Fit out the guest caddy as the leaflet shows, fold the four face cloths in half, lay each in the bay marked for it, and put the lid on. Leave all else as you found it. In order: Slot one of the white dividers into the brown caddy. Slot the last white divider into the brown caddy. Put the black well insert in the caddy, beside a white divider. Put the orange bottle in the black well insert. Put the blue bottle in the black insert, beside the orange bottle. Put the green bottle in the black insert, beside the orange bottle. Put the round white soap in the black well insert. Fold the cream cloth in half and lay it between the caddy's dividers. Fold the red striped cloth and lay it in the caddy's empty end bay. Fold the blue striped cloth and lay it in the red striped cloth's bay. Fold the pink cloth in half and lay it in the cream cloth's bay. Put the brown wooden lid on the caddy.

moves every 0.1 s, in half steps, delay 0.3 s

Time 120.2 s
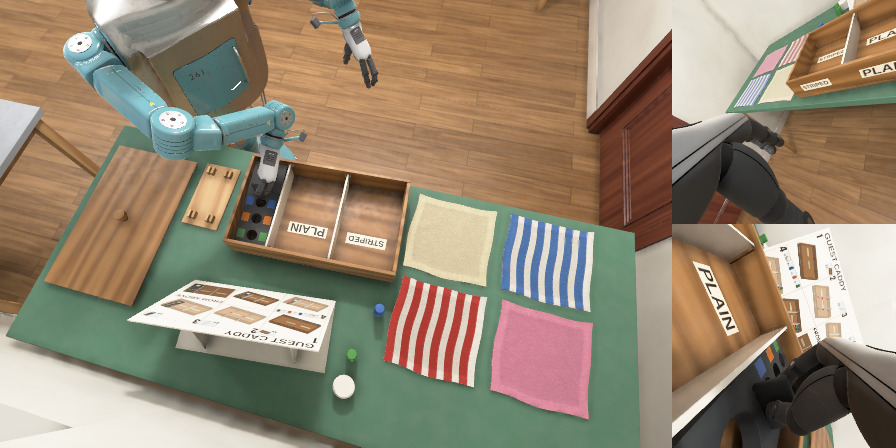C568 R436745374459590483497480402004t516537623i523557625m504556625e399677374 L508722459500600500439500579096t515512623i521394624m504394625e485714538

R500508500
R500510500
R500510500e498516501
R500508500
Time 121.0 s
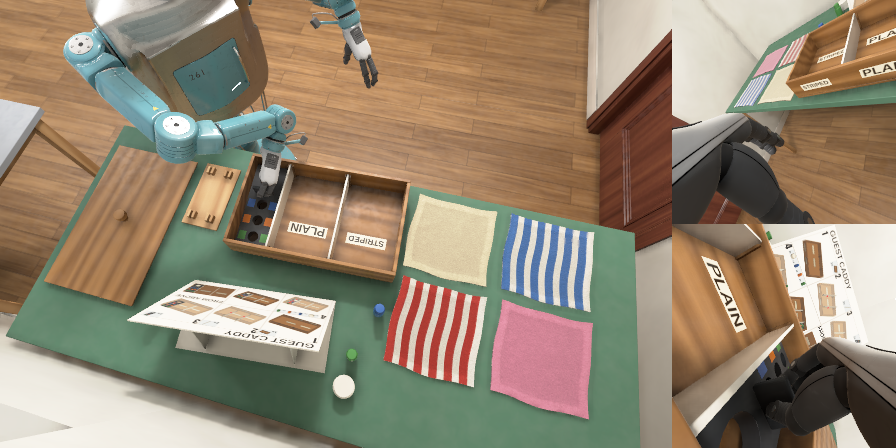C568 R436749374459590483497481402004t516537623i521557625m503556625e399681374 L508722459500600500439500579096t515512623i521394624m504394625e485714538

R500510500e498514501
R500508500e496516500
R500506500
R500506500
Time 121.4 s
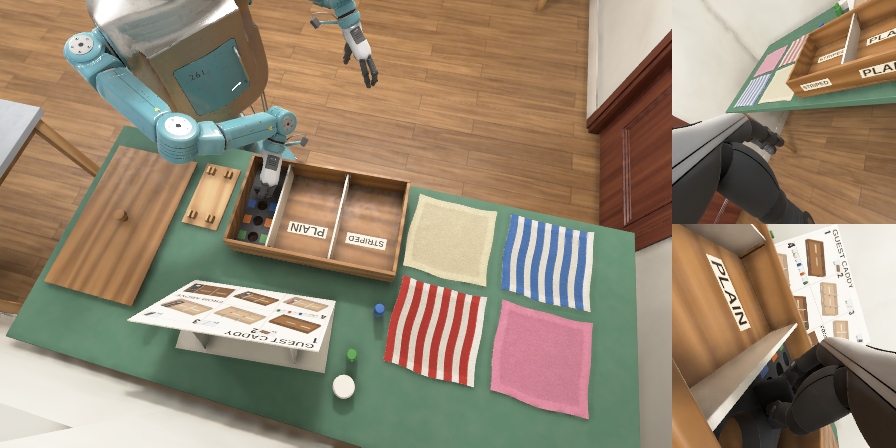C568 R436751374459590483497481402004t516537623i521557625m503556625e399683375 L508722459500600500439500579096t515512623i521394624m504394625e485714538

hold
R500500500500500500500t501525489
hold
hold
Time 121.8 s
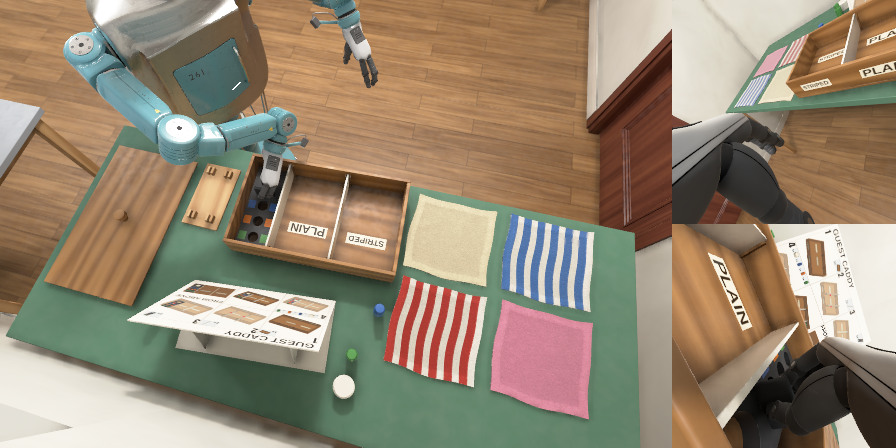C568 R436752374459589483497480402004t516537623i521557625m503555625e398685375 L508722459500600500439500579096t515512623i521394624m504394625e485714538

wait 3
Rt501522491i499486494m501489494
Rt500510497i499494498m501495498
Rt500499500i500501500m500501500
hold
Rt500499500i500502500m500502500
Rt500498500i500502500m500502500
Rt500496500i500504500m500504500
Rt500491500i500508500m500509500
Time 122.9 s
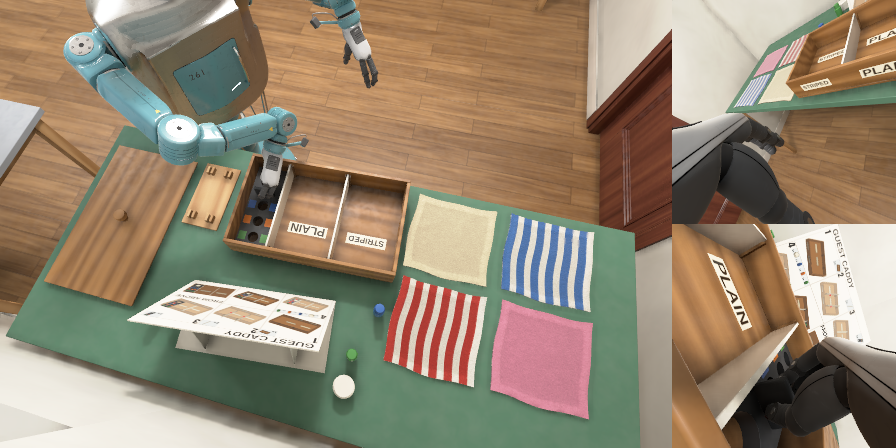C568 R436752374459589483497480402008t516535624i521559625m503557625e398685375 L508722459500600500439500579096t515512623i521394624m504394625e485714538

hold
Rt500495500
hold
hold
hold
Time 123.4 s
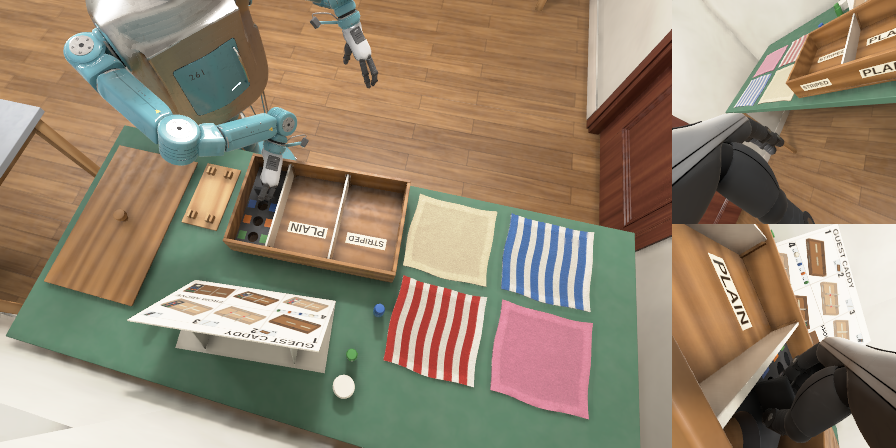C568 R436752374459589483497480402022t516528624i521566625m503565625e398685375 L508722459500600500439500579096t515512623i521394624m504394625e485714538

R500492500e501488497
R499482498m501501500e502478496
R501472497e501470495
R501466497e501468495
R501462497e501464495
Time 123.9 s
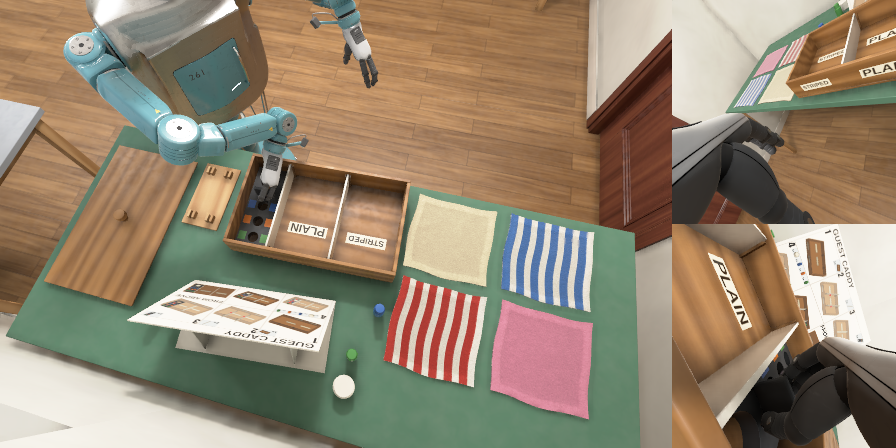C568 R436752374459589483497480402026t516526624i521567625m504567625e399684375 L508722459500600500439500579096t515512623i521394624m504394625e485714538

R501456497t500499501i500501500e499458494
R500448496e499452494
R495444491502500499500m500501500e494446490
R485450481503496498500i500501500e478440478
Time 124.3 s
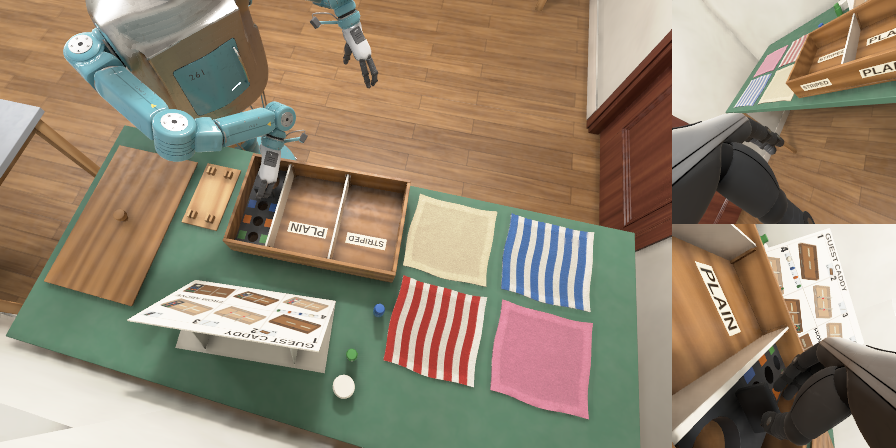C568 R436745373459589483497480402027t516526624i521567625m504568625e399677374 L508722459500600500439500579096t515512623i521394624m504394625e485714538

R470462471504492495500t500498500i500502500m500502500e464436470
R452474456507488492500e445430460
R437484446508484491500i500502500m500502500e419436447
R429488441510482490500t500498500e404452445
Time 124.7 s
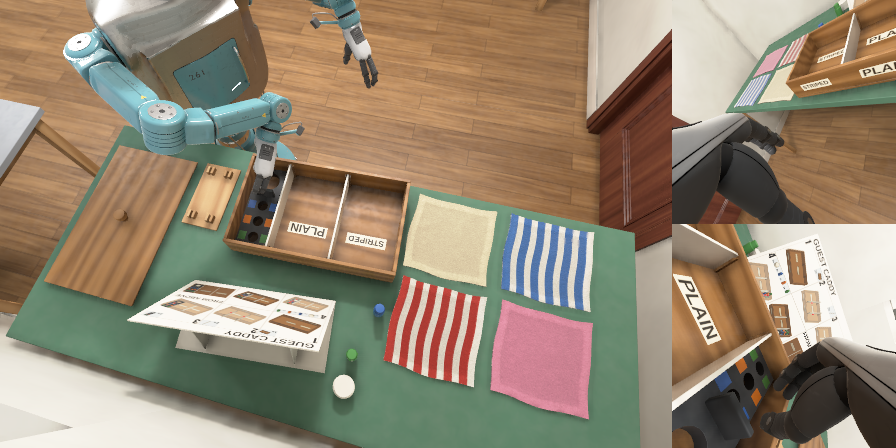C568 R435734371460590484498481402028t515525625i521568625m504568625e397666371 L508722459500600500439500579096t515512623i521394624m504394625e485714538

R428490440512482489500t500498500i500502500m500502500
R430488439512484489500
R428488440510484490500t500498500i500502500m500502500
R428490440509482488500t500498500m500502500e369484476
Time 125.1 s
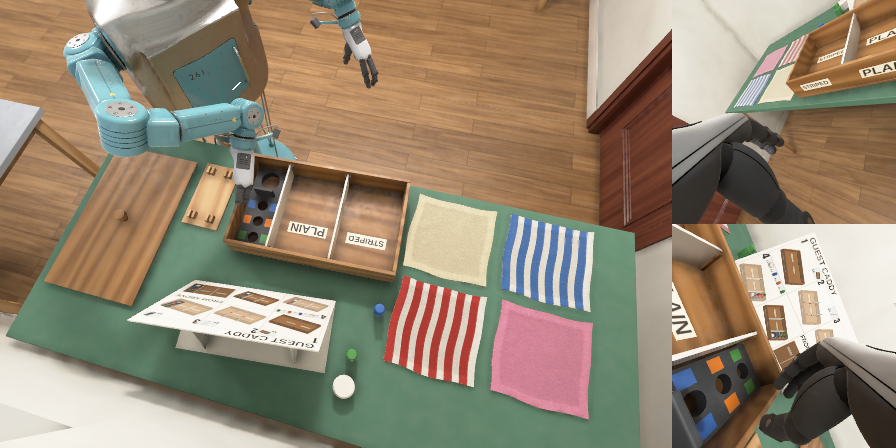C568 R423731361468593484508486401032t515523625i521571625m504570625e382654361 L508722459500600500439500579096t515512623i521394624m504394625e485714538

R428490440509482488500i500502500m500502500e362490485
R431490440510482490500t500498500m500502500e354516492
R433492439510482490500t500498500i500502500m500502500e351534503
R433494439509484488500t500498500i500502500m500502500e358542515
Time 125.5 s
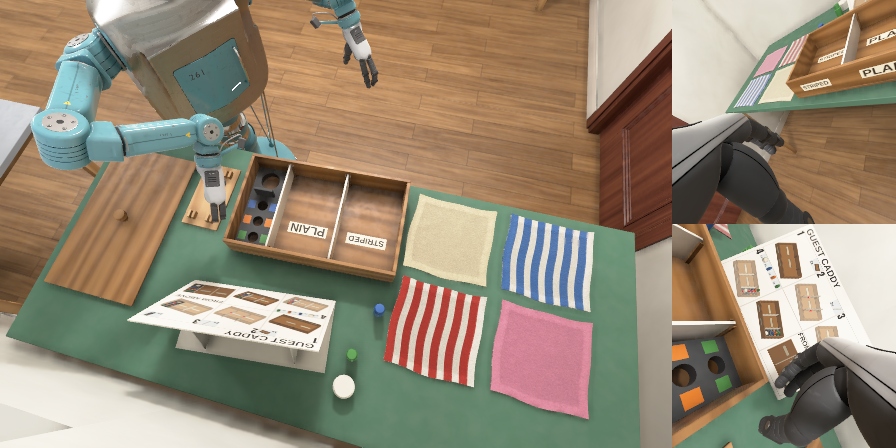C568 R409728349478597488519493402037t515521625i521573625m504573625e355650353 L508722459500600500439500579096t515512623i521394624m504394625e485714538

R435496438509484488500t500498500e369542529
R438500437508484491500t500498500i500502500m500502500
R441502435507486492500m500501500
R445504433503488494500
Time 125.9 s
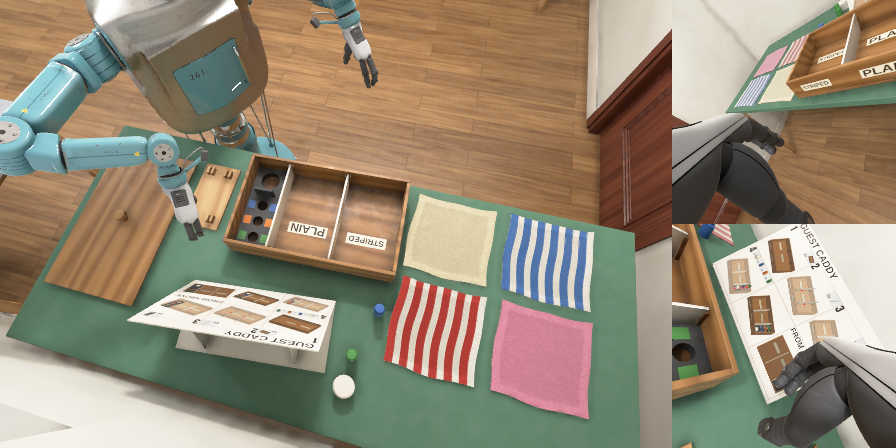C568 R396727336487599493531498405041t515519625i522575625m504575625e325655353 L508721459500600500439500579096t515512623i521394624m504394625e485714538

R448508431501490495500
R450512430502492496500
R452514429502492496500
R453516430501490497500
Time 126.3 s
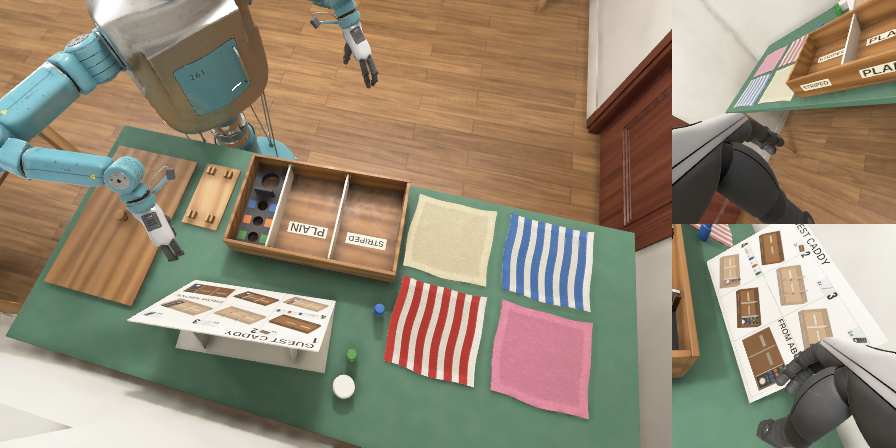C568 R384727323493600497541500409044t515518625i522577625m504576625e306661360 L508722459500600500439500579096t515512623i521394624m504394625e485714538

R456516431500490496500t500499500m500501500
R458516432501492495500
R458516432502492496500
R462516439501492497500
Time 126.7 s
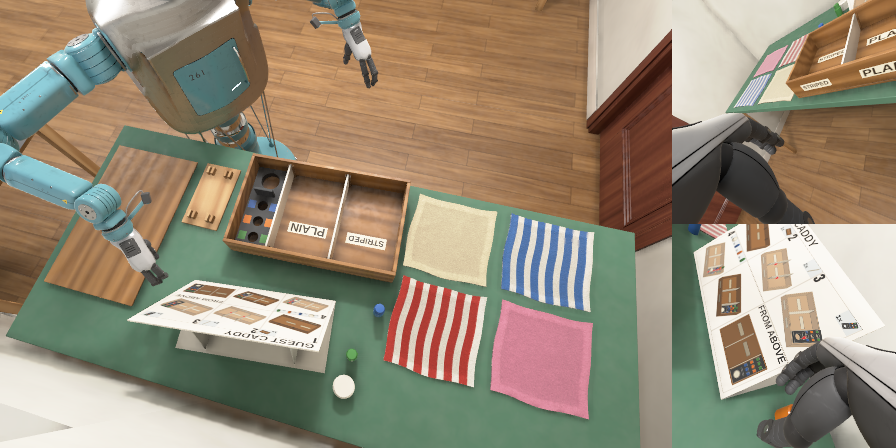C568 R374730308496600499547501412044t515517625i522577625m504576625e301664363 L508722459500600500439500579096t515512623i521394624m504394625e485714538

R471516445500492496500
R480518454
R490522462
R497522471
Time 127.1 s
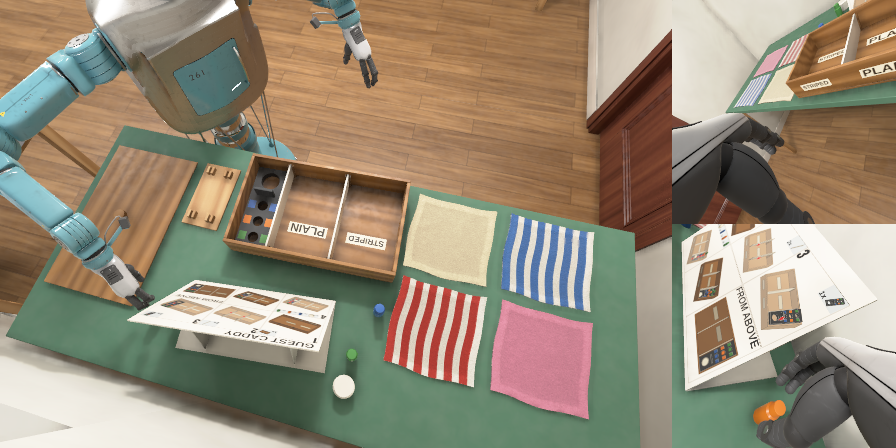C568 R366733295499600500552501415045t515517625i522577625m504577625e301666362 L508722459500600500439500579096t515512623i521394624m504394625e485714538

R502522476
R503518482
R504516486
R502512487
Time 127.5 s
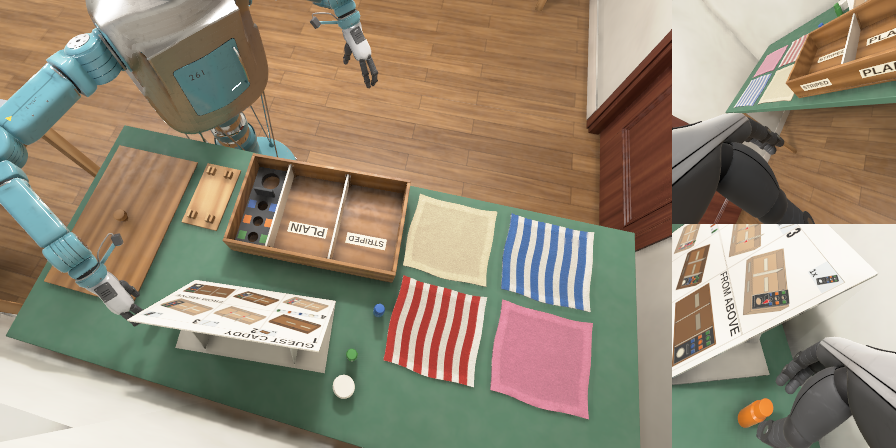C568 R363737287501600500554500416045t515517625i522577625m504577625e306667360 L508722459500600500439500579096t515512623i521394624m504394625e485714538

R502510492
R501506495
hold
hold
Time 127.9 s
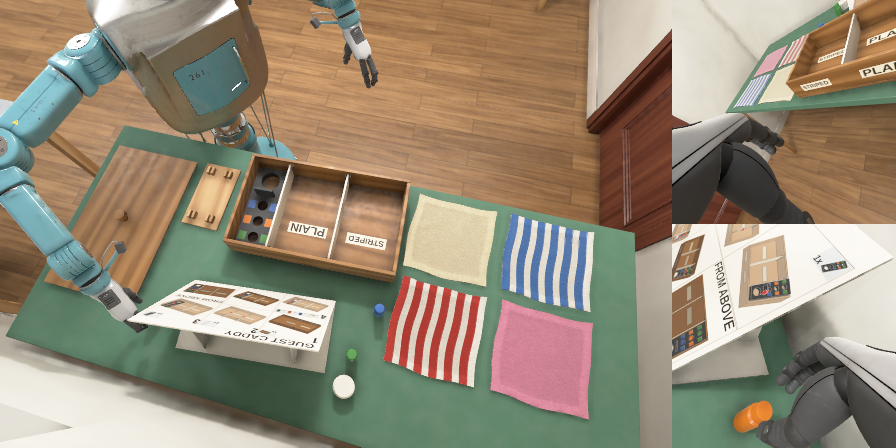C568 R364741283501600500554500416045t515517625i522577625m504577625e310668357 L508722459500600500439500579096t515512623i521394624m504394625e485714538

hold
R500506500m500499500
R500514500t500501500m500499500
R500522500t501505500i499497500m500498500
R500524500t500503500i500498500m500498500
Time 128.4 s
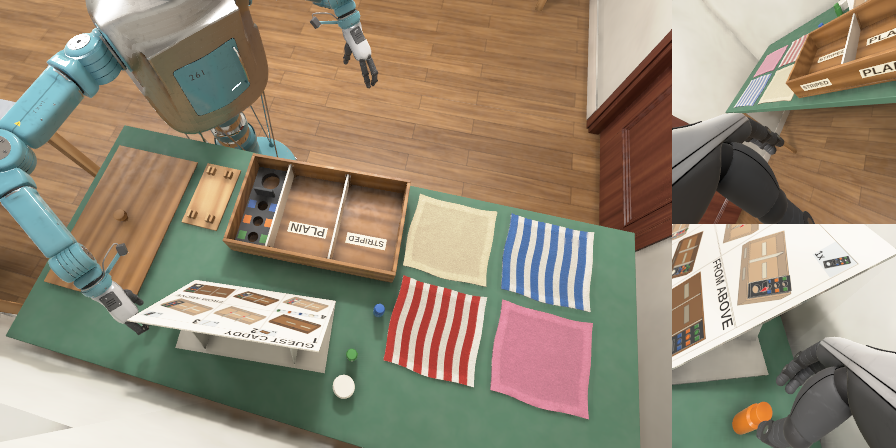C568 R364742283501600500554500416045t515517625i522577625m504577625e310668357 L508722459500600500439500579096t515512623i521394624m504394625e485714538

R498524501t501504500i500497500
R498524501t501509498i500494499m500496499
R500522500t500502500i500499500m500499500
R500518500501500502500t500498500m500499500
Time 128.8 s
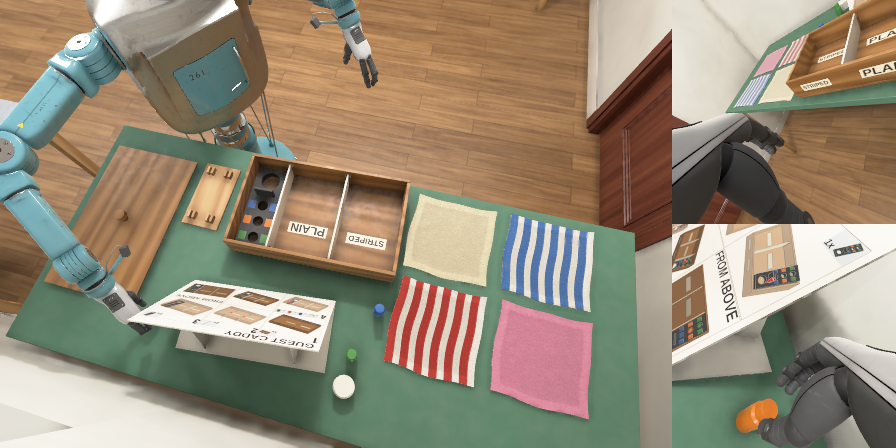C568 R364745283501600500554500416041t515520625i521575625m504576625e311670357 L508722459500600500439500579096t515512623i521394624m504394625e485714538

R500510500
hold
Rt500499500
hold
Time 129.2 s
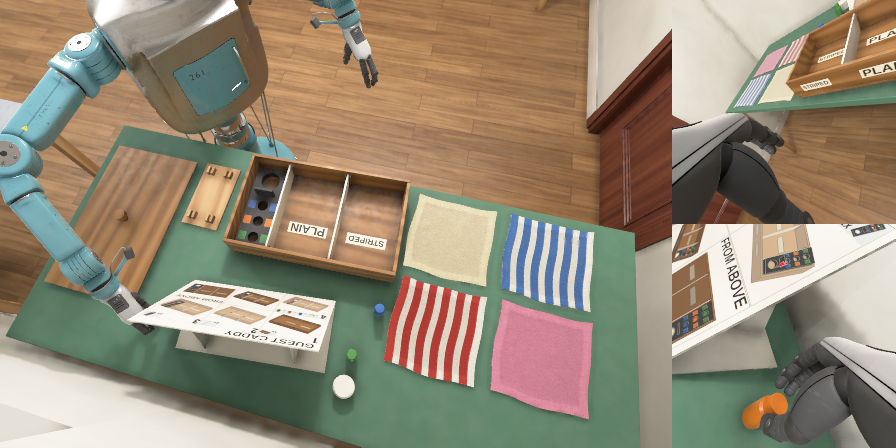C568 R364750283500600500554500416035t516523624i521572625m504573625e313671356 L508722459500600500439500579096t515512623i521394624m504394625e485714538

hold
Rt500505500i500495500m500495500
hold
Ri500495500m500495500
Rt500504500i500495500m500495500
Rt500504500i500495500m500495500
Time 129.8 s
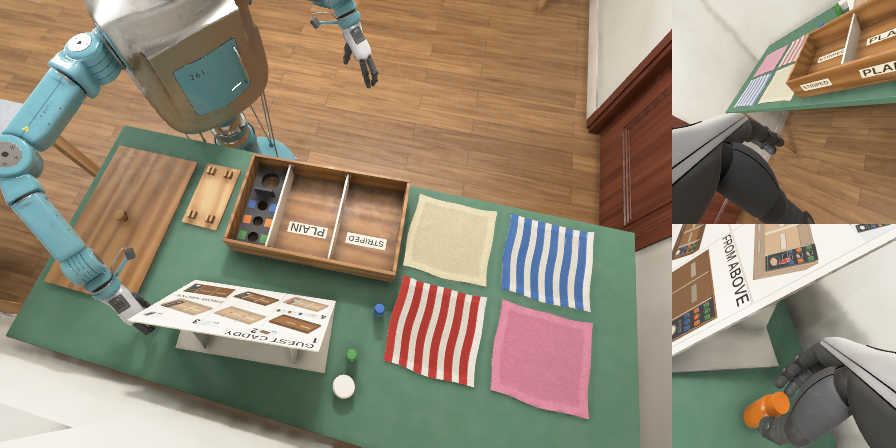C568 R364750283500600500554500416034t515522624i521571625m504571625e313672356 L508722459500600500439500579096t515512623i521394624m504394625e485714538

Rt500504500i500495500m500495500
Rt500504500i500495500m500495500
Rt500504500i500495500m500495500
Rt499500500i500497500m500498500
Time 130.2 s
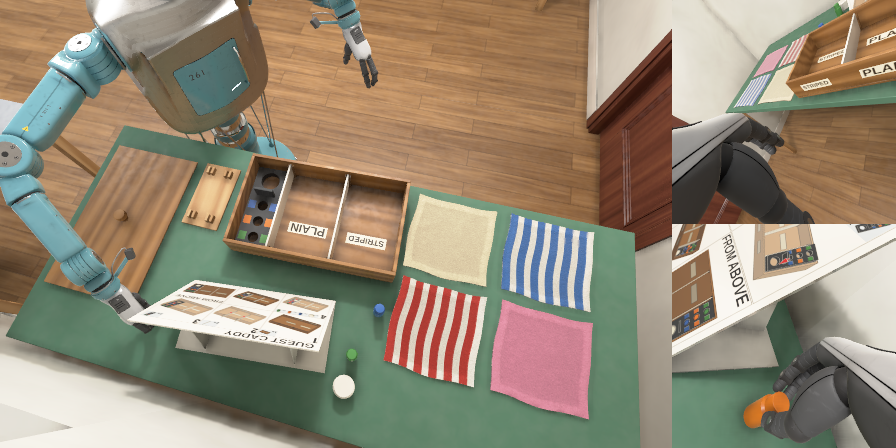C568 R364750283500600500554500416023t516527624i521565625m504565625e313672356 L508722459500600500439500579096t515512623i521394624m504394625e485714538

Rt500511497i499494498m500497499
Rt502522492i499488495m500494497
Rt503531488i499483493m500491496
Rt503526490i499485494m500492496
Rt502520494i499487496m500492497
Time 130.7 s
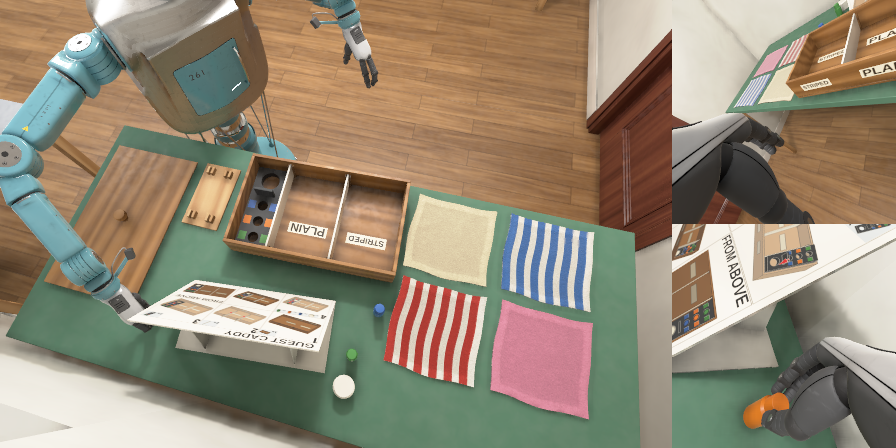C568 R364750283500600500554500416018t515528625i521561626m504562626e313672356 L508722459500600500439500579096t515512623i521394624m504394625e485714538

hold
hold
Rt502520493i500486495
hold
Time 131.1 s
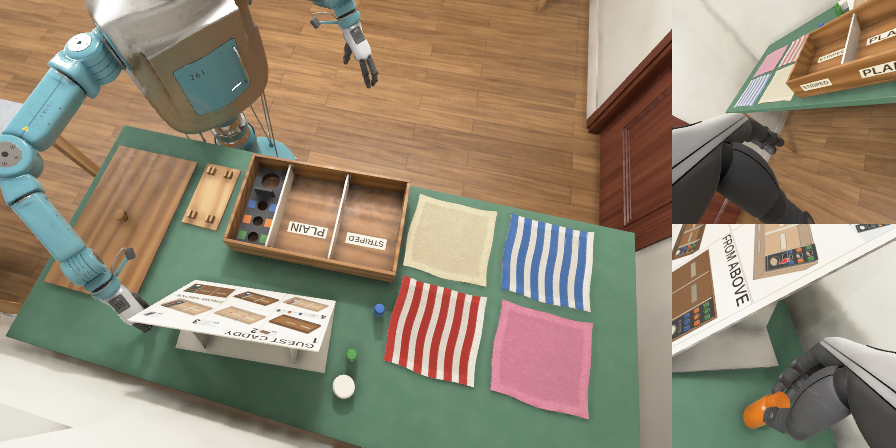C568 R364750283500600500554500416015t515531624i521561625m504562625e313672356 L508722459500600500439500579096t515512623i521394624m504394625e485714538

hold
R498494501
R497488502
R496482505
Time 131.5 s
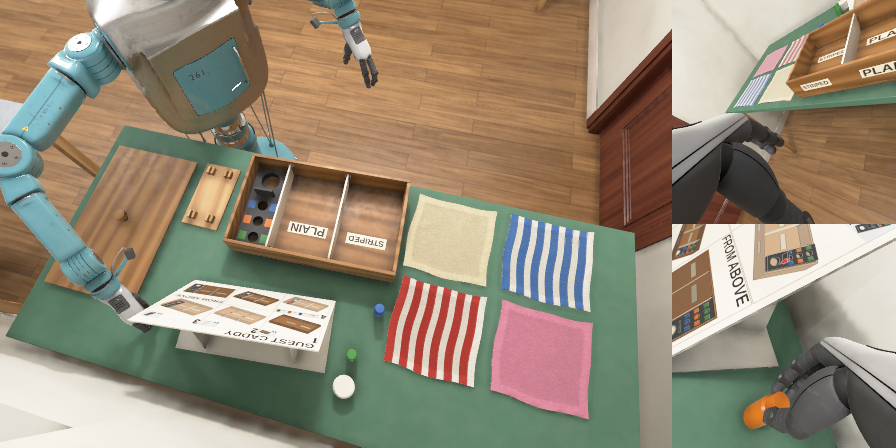C568 R364750283500600500554500416015t516531624i522561625m504562625e313672356 L508722459500600500439500579096t515512623i521394624m504394625e485714538

R496478505
R493474504
R494470506
R492464509
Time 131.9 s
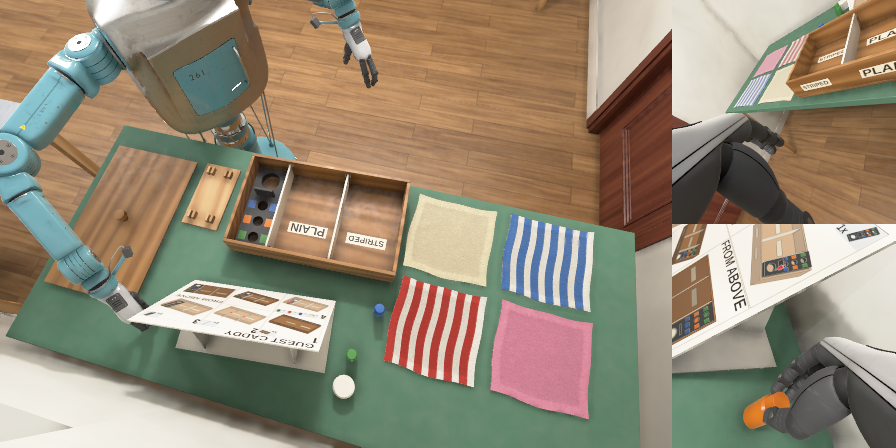C568 R363748283500600500554500416015t516531624i522561625m504562625e312671357 L508722459500600500439500579096t515512623i521394624m504394625e485714538

R493462516500498500500
R494462526500496500500
R500462539500494500500
R501462555500492500500
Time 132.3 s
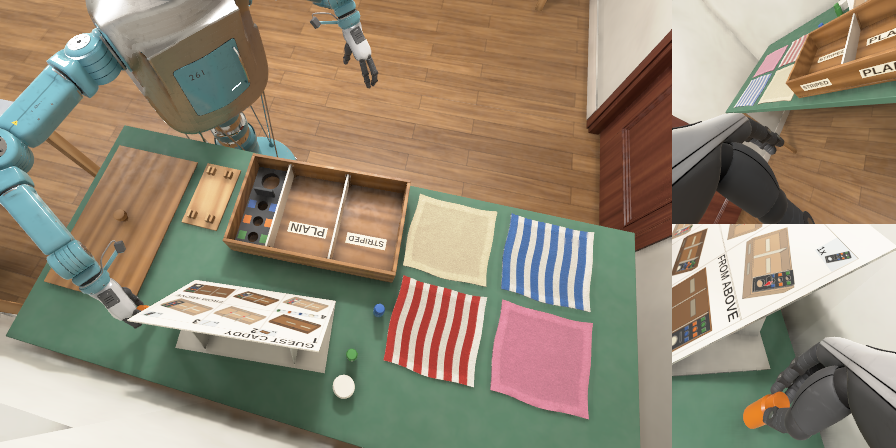C568 R362741285500600500554500416015t516531624i522561625m504562625e308669358 L508722459500600500439500579096t515512623i521394624m504394625e485714538

R506462566500490500500
R507464572500490500500t502521492m501492496
R507464572500490500500t502524491i498484494m501491496
R510464573502490499500t502527489i498482492m501490495
